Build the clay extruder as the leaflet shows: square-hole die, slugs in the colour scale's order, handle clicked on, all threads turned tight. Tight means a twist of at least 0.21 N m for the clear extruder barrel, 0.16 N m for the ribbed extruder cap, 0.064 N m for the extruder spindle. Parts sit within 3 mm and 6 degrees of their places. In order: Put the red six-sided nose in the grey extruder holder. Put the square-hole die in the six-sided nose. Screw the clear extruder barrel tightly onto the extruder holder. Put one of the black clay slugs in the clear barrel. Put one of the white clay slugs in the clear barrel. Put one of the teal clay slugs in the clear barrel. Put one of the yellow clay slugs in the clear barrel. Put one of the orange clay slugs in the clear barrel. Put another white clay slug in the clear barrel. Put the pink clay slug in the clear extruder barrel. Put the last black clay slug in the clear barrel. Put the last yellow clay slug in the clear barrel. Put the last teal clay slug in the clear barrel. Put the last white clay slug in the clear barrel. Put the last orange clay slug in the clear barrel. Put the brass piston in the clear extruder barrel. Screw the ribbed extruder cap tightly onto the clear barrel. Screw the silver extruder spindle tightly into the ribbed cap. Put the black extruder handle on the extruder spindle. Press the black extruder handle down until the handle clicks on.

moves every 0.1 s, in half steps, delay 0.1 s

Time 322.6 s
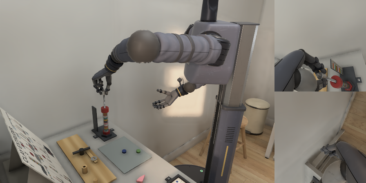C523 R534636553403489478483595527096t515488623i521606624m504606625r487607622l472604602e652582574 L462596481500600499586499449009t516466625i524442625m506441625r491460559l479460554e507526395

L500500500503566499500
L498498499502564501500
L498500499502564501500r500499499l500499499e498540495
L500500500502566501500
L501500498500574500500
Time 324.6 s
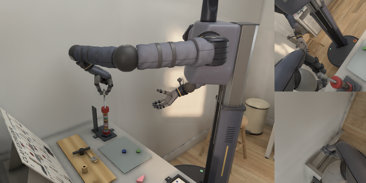C523 R534636553403489478483595527096t515488623i521606624m504606625r487607622l472604602e652582575 L462596481501600501404501472009t515466625i524442625m506441626r490457556l478458551e493541425

Lt500501500i500499500m500499500
L500500500500492500500t500502500i500498500m500497500
L500500500500456500500t500503500i500497500m500496500
L500500500500420500500t500504500i500495500m500495500
L501500498500402500500t500508500i500491500m500492500r500501502l500500503e530500410
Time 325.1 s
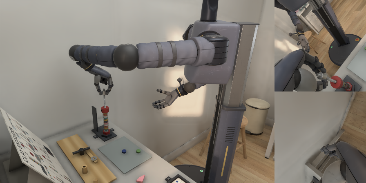C523 R534636554403489478483595527096t515488623i521606624m504606625r487607622l472604602e652582574 L462596481500600500408500460015t515469625i524440625m506438626r490457556l478458551e494541422

L501498498500398500500t500506500m500494500r500502506l501502505
L500498500502398501500t500503500r500502504l500501503e540486413
L501498503502398501500r500502507l501502505
L501498503502404501500
L499498502502410501500l501501504e534454452
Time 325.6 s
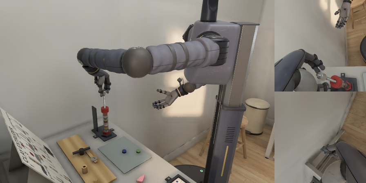C523 R534636553403489478483595527096t515488623i521606624m504606625r487607622l472604602e652582574 L462596481500600499477499403029t515475625i524431625m506431626r490459561l478460555e504538399

L500500500502420501500r500500502l500500502
L500498500503430499500l500500501e515450487
L499498502501438498500r500500501
L499500502500438500500
L502502501500436500500e500496500
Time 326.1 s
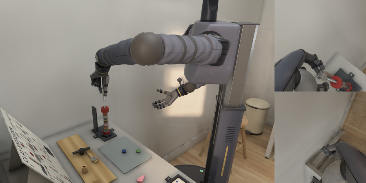C523 R534636553403489478483595527096t515488623i521606624m504606625r487607622l472604602e652582574 L462596481500600500546500411029t515475625i524431625m506431626r490460565l479461559e509526392

L500500500500434500500
L496498498500430500500
L497498501500420500500
L496500503500410500500e468502549
L497500501500404500500
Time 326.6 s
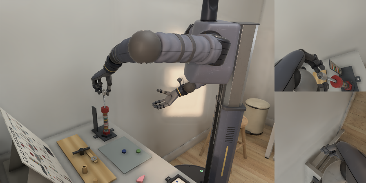C523 R534636553403489478483595527096t515488623i521606624m504606625r487607622l472604602e652582574 L462596481501600500590499457029t515475625i524431625m506431626r490460566l479461559e507527395

L497498501500400500500e458498578
L498500499498396499500
L500500500498404499500
L502500501498440499500e479504552
L502500501498478499500
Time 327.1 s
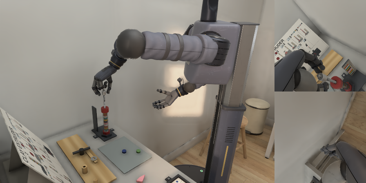C523 R534636553403489478483595527096t515488623i521606624m504606625r487607622l472604602e652582574 L461596481500600501590500544029t515475625i524431625m506431626r490460566l479461559e497528414

L501500498
hold
hold
hold
Lt500493499i500505500m501506499
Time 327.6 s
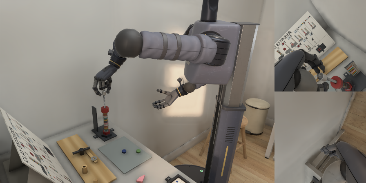C523 R534636553403489478483595527096t515488623i521606624m504606625r487607622l472604602e652582574 L462596481500600500585500553029t515475625i524431625m506431626r490460566l479461559e496528417

hold
Li500505500m500506500
Lt500496500i500505500m500505500
Li500505500m500505500
Lt500497500i500505500m500505500
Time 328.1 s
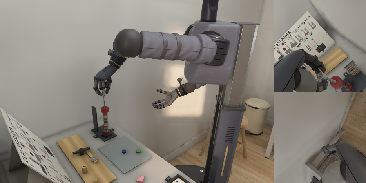C523 R534636553403489478483595527096t515488623i521606624m504606625r487607622l472604602e652582574 L462596481500600500585500553016t515469624i524437625m506438625r490460566l479461559e496528417

Lt500501500i500505500m500501500
Li500505500
Li500506500
Lt500495499i499501499m500503499
Lt501490497i499502498m500505498r500499498l500500499
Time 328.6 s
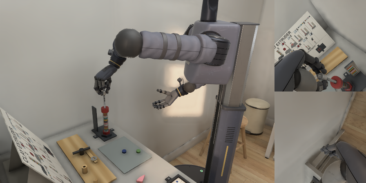C523 R534636553403489478483595527096t515488623i521606624m504606625r487607622l472604602e652582574 L462596481500600500585500553013t515470625i524443626m507440625r490460566l479461559e496527417

Lt501490498i499501499m500504499r500500497l501500497
L500500500500522500500t501491498i499503499
L500500500500562500500t501491498i499504499m499505498r500500497
L501500498500590500500t500490497i499505498r500500497l500500498e533494423
L501500498500598500500i499506498m499506498l500500498
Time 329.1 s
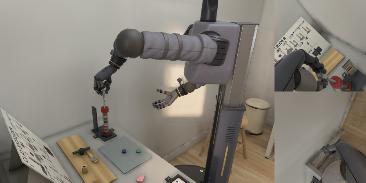C523 R534636554403489478483595527096t515488623i521606624m504606625r487607622l472604602e652582574 L461596481500600500594500534011t516467624i524442626m507441625r490460563l479461557e498527412

L501500498502600501500t500488497i499506498m500506498r500500497l500500498e543496425
L502500501502602501500t500487496i498507498m500507497l501499498
L502500501502594501500t500486496r500499497l500499498e534488452
L500500500502578501500l500499498
L500500500501568498500i499507497l500499498
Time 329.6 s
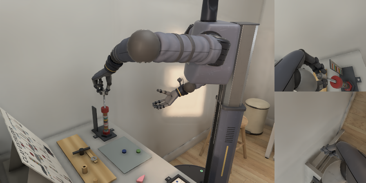C523 R534636553403489478483595527096t515488623i521606624m504606625r487607622l472604602e652582574 L462596481500600500585499447010t516467624i523443626m506442625r491460559l479460553e508525394

L500500500501564498500r499499498
L498500499502564501500t499488496i499506497m500506497l500499499
L498500499501564503500t499489497i499505499m500505498r499499499e499542493
L501500498500566500500r500498499
L503500499500572500500t499491497i499504499m500505498
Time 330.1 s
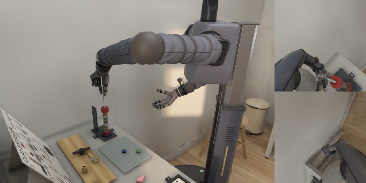C523 R534636553403489478483595527096t515488623i521606624m504606625r487607622l472604602e652582574 L462596481500600500539500408010t516467624i524443625m506441625r490458556l478458551e509529392

L502500501500580500500t499489497i499505498
L500502500500590500500
L500502500500598500500t499488496m499506497e460526565
L500500500502600501500t499487496i499506498m499507497
L500500500500600500500e462508584
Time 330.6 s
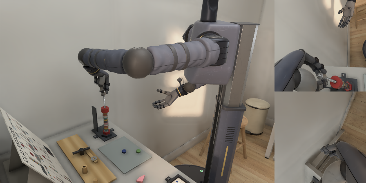C523 R534636553403489478483595527096t515488623i521606624m504606625r487607622l472604602e652582574 L462596481500600500464500407010t515467624i524443625m506441625r490457556l478458551e502539402

L500502500500600500500
L500500500499598502500e470496590
L501500498497568501500
L501500498497528501500
Lt499491497i499504498m500505497
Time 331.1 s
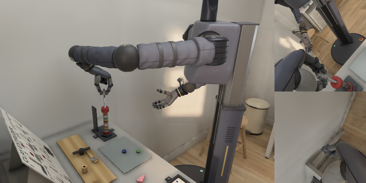C523 R534636554403489478483595527096t515488623i521606624m504606625r487607622l472604602e652582574 L462596481501600501407501464009t515467624i524443625m506441625r490457556l478458551e494540423

L499500497
hold
Li499504499m500505498
Lt500495499i499502500m500503499
L500500500500502500500t500499500i500501500m500501500
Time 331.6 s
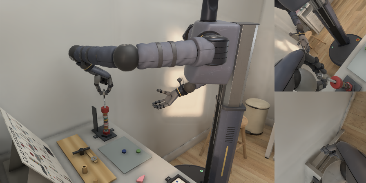C523 R534636553403489478483595527096t515488623i521606624m504606625r487607622l472604602e652582574 L462596481500600500406501466010t515467624i524443625m506441625r490457556l478458551e494540423

Lt500502500i500499500m500499500
Lt500502500i500497500m500497500
L500500500500480500500t500503500i500496500m500496500
L502500501500442500500t500507500i500491500m500493500r500501502l500501501
L501500498500412500500i500492500m500494500r500502504e527496417
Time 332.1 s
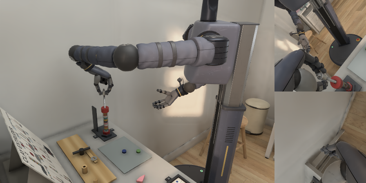C523 R534636554403489478483595527096t515488623i521606624m504606625r487607622l472604602e652582574 L462596481500600500408501462016t515470624i524440625m506438625r490457556l478458551e494541422

L501500498500402500500t500504500i500493500m500495500r500503505l500502505
L500498500500400500500r500501506l500501504
L501498503500400500500e542486418
L501498503502404501500r500500502l501500502
L501498503502410501500r500500502e534466448
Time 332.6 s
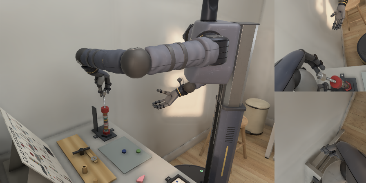C523 R534636553403489478483595527096t515488623i521606624m504606625r487607622l472604602e652582574 L462596481501600499470499405029t515475624i524431625m506431625r490459563l478460556e503539401

L500498500502416501500r500500502l500500502e528444465
L500498500502426501500l500500502
L501500503500434500500r500500502
L499500502501438498500
L500500500501436498500l501500501e504498497
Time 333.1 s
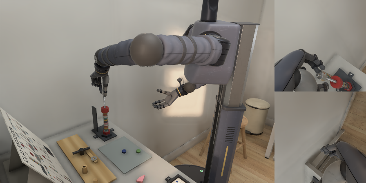C523 R534636553403489478483595527096t515488623i521606624m504606625r487607622l472604602e652582574 L462596481500600500542500409029t515475625i524431625m506431625r490459565l478460558e509527392

L500500500500432500500e497528496
L498500499500428500500
L496498500500418500500
L497500501500408500500
L496500503499402502500e460498565
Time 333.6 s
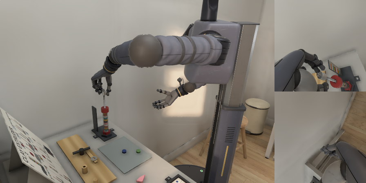C523 R534636553403489478483595527096t515488623i521606624m504606625r487607622l472604602e652581574 L462596481501600500589499453029t515475625i524431625m506431625r490459566l479460559e507529394

L497500501499400502500
L497498501498400499500
L500500500499404497500e463506582
L500502500498436499500
L500500500
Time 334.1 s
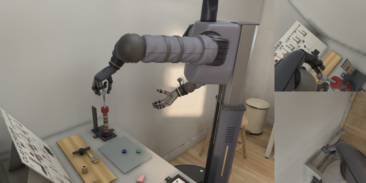C523 R534636553403489478483595527096t515488623i521606624m504606625r487607622l472604602e652582574 L462596481500600501591499541029t515475625i524431625m506431625r490459566l479460559e497530413

hold
hold
hold
hold
Lt500494500i500506500m500505500
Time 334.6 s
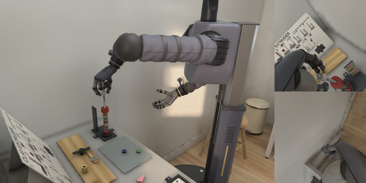C523 R534636553403489478483595527096t515488623i521606624m504606625r487607622l472604602e652582574 L462596481500600500586500550029t515475625i524431625m506431625r490459566l479460559e496530416

hold
Lm500505500
Lt500495500i499506500m500505500
Lt500495500i500506500m500505500
Lt500495500i500506500m500505500
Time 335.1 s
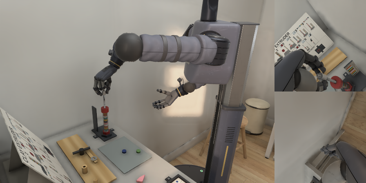C523 R534636553403489478483595527096t515488623i521606624m504606625r487607622l472604602e652582574 L462596481500600500586500550017t515470625i524438626m506437625r490459566l479460559e496530416

Lt500499500i500506500m500505500
Lt501495498i499503499m500502499
Lt501489496i499504498m500504498r500500497l500500498
Lt502482494i498505497m500505497
L500500500500520500500t502484495m500506497l500500497
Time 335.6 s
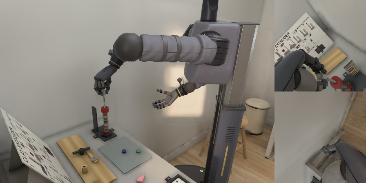C523 R534636553403489478483595527096t515488623i521606624m504606625r487607622l472604602e652582574 L462596481500600500587500550011t515468624i524443626m506441626r490459566l479460559e496530416

L502500501500562500500i498507498m500507497r500500497e522492446
L503500499500594500500t501486496l501500498
L503500499500608500500i499508497r500500497l501499498e544494413
L503500499502606501500
L502500501503598499500t500486495r500500497l500500498e540490440
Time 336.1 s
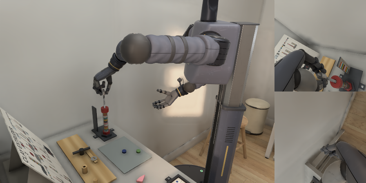C523 R534636553403489478483595527096t515488623i521606624m504606625r487607622l472604602e652582574 L462596481500600499600499493010t516466624i524442626m506441625r490459561l479460555e502529402

L502500501501590498500
L501500503500580500500r500499497l500500498e520484476
Re501500498 L500500500502572501500
L498500499502566501500
L498500499502566501500t499486496r499499498l500499499
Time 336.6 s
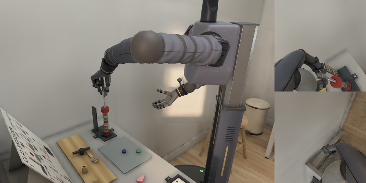C523 R534636553403489478483595527096t515488623i521606624m504606625r487607622l472604602e652582575 L462596481501600499564499423010t516466624i524442625m506441625r491459558l479460553e509526392

L500500500500568500500e494552499
L500500500500568500500
L501500498500576500500
L503500499500590500500
L502500501502602501500
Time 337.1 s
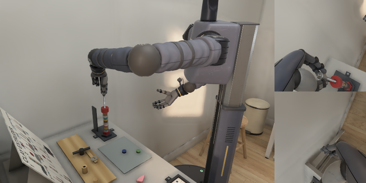C523 R534636553403489478483595527096t515488623i521606624m504606625r487607622l472604602e652582574 L462596481500600499506499400010t515466624i524442625m506441625r490458556l478459551e507536394

L499500502502608501500e455522580
L500500500500610500500
L502500501498610499500e461500599
L502500501498592499500
L500500500497550501500
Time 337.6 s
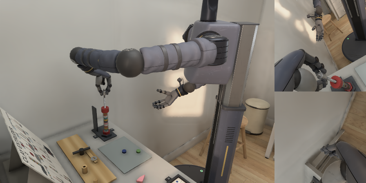C523 R534636553403489478483595527096t515488623i521606624m504606625r487607622l472604602e652582574 L462596481501600501420501439010t515466624i524442625m506441625r490458556l478459551e496542415

L499500497499516502500
hold
hold
hold
Lt500488496i499506498m500506497r500499500
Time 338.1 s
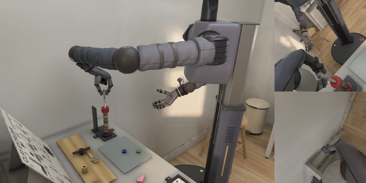C523 R534636553403489478483595527096t515488623i521606624m504606625r487607622l472604602e652581573 L462596481500600501409501459010t515466624i524442625m506441625r490458556l478459551e494542421

Lt500495499i499502500m500502499
Lt500501500i500499500m500499500r500501500
L501500498500494500500t500502500i500498500m500498500r500501500
L500500500500458500500t500503500i500497500m500497500e508498464
L502500501500420500500t500504500i500496500m500496500
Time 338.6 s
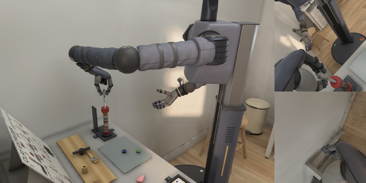C523 R534636553403489478483595527096t515488623i521606624m504606625r487607622l472604602e652581573 L462596481500600501410500457013t515468625i524441626m506439626r490459556l478459552e494542421

L501500498500402500500t500508500i500491500m500493500r500500503l500501502e535494410
L500498500500398500500t500506500i500493500r500501504l501503503
L499498502500396500500t500503500r500499505l500502505
L501498503502398501500r500501505l500500504e542478427
L501498503502408501500r500501504l500500503e538458445
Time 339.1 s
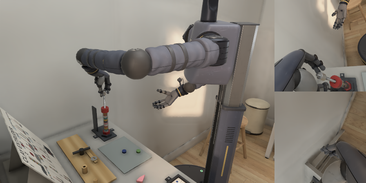C523 R534636553403489478483595527096t515488623i521606624m504606625r487607622l472604602e652582574 L462597481500600499472499404028t515475625i524432626m506432625r490459560l479461555e503540400

L501498503502418501500r500502503
L499498502502426501500r500500502l500500502e519452480
L499498502502432501500r500500502l501500502
L500500500500436500500e505450503
L502500501501438498500r500500501
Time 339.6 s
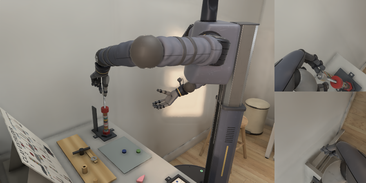C523 R534636553403489478483595527096t515488623i521606624m504606625r487607622l472604602e652582574 L462596481500600500546500411028t515475625i524432626m506431625r490460565l478461559e509528392

L499498502501434498500
L497500501500428500500
L497500501499424502500
L497500501500412500500e469498545
L497500501500402500500
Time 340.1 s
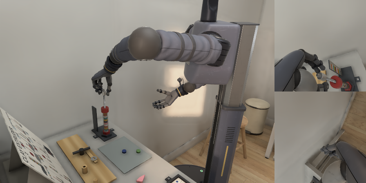C523 R534636553403489478483595527096t515488623i521606624m504606625r487607622l472604602e652582574 L462597481500600500589500455028t515475625i524432626m506431625r490460566l479461559e507525396

L497498501500398500500e458498578
L498500499498398499500
L500500500498398499500e463504591
L500502500498410499500
L500500500498446499500
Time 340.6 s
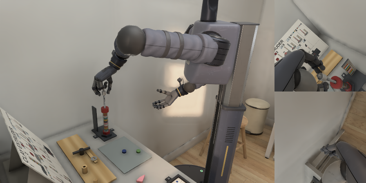C523 R534636553403489478483595527096t515488623i521606624m504606625r487607622l472604602e652582574 L461596481500600501590500544028t515475625i524432626m506431625r490460566l479461559e497525415

hold
hold
hold
hold
L500498500
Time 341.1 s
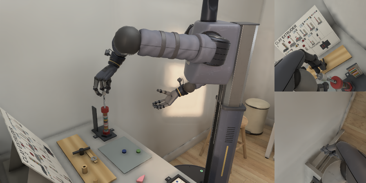C523 R534636553403489478483595527096t515488623i521606624m504606625r487607622l472604602e652582574 L462596481500600500577500564028t515475625i524432626m506431625r490460566l479461559e495526421

L500496500
hold
hold
hold
hold
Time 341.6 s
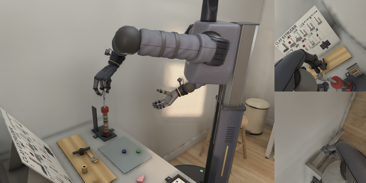C523 R534636553403489478483595527096t515488623i521606624m504606625r487607622l472604602e652582574 L462596481500600500577500564028t515475625i524432626m506431625r490460566l479461559e495526421

Lt500494500i500506500m500505500
hold
Lt500494500i499506500m500505500
Lt500495500i499506500m500506500
Lt500495500i500506500m500505500
Lt500495500i500506500m500506500
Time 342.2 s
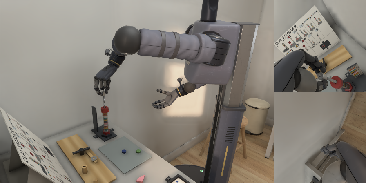C523 R534636553403489478483595527096t515488623i521606624m504606625r487607622l472604602e652582574 L462596481500600500577500564014t515468625i523440626m506439626r490460566l479461559e495526421

Lt500498499i500502499m500501499
Lt501491497i499504498m500503498r500500499l500500499
Lt501485495i499506498m500506497r500500497l500500498
Lt502481494i498508497m499508497l500500497
L500498500500520500500t501483494r500500497
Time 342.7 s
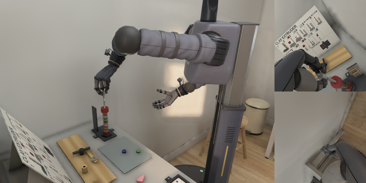C523 R534636553403489478483595527096t515488623i521606624m504606625r487607622l472604602e652582574 L461596481500600500577500564010t515466624i524442626m507440625r490460564l479461558e495526421

L500498500500554500500i498509496m499509496r500500497l501499497
L503500499500578500500t501483494i499509497r500500497e524486436
L503500499502586501500r500500497l501499498
L502498501501588498500r500500497l500500498
L502498501500588500500e537500427
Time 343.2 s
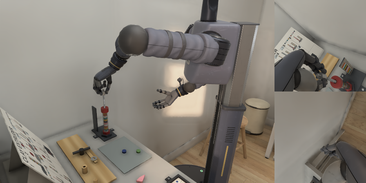C523 R534636553403489478483595527096t515488623i521606624m504606625r487607622l472604602e652582574 L462596481500600500599500511009t515466624i524443625m506441625r490460560l479460554e499524409

L500500500502588501500r500499497l500500498
L502500501503588499500
L501498498500568500500e524492469
L500498500502534501500r499499499l500499499
hold
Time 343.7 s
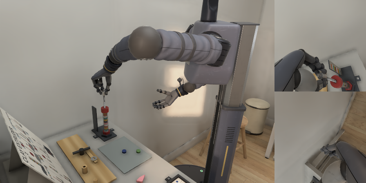C523 R534636553403489478483595527096t515488623i521606624m504606625r487607622l472604602e652582574 L462596481500600499582500443008t517466624i525443625m506441625r490459557l479460552e508524395

hold
Lt499483494m500507497r500498499l500499499
hold
hold
L501496498
hold
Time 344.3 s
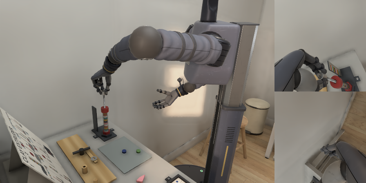C523 R534636553403489478483595527096t515488623i521606624m504606625r487607622l472604602e652582574 L462596481500600500582500442008t517466624i525443625m505441625r490457556l478458551e508524394

Lt498484495
hold
hold
L500498500500514500500
L500498500500528500500
L500498500500520500500
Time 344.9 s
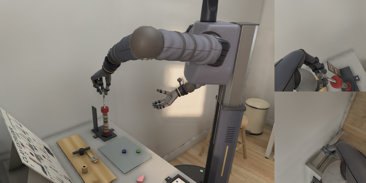C523 R534636553403489478483595527096t515488623i521606624m504606625r487607622l472604602e652582574 L462596481500600500578500437008t517465625i525443625m505441625r490457556l478458551e509524394

L500498500500508500500
L502498501t497484494i497509497
hold
hold
hold
L502498501500514500500
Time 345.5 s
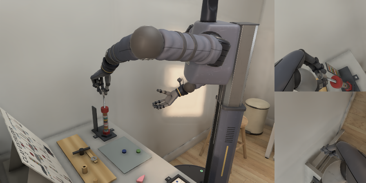C523 R534636553403489478483595527096t515488623i521606624m504606625r487607622l472604602e652582574 L462596481500600500573500432009t517465624i524442626m505441625r490457556l478458551e509523393

L502498501500526500500
L500498500500520500500
L500498500500508500500t496484494
hold
hold
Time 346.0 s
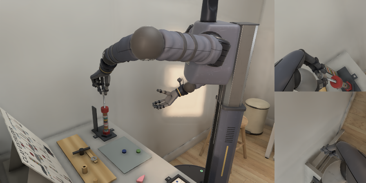C523 R534636553403489478483595527096t515488623i521606624m504606625r487607622l472604602e652582574 L462596481500600500564500423009t517465624i524442626m505441625r490457556l478458551e509524393

L501498498500516500500
L501498498500528500500
L500498500500520500500t495484494
Le499494502
hold
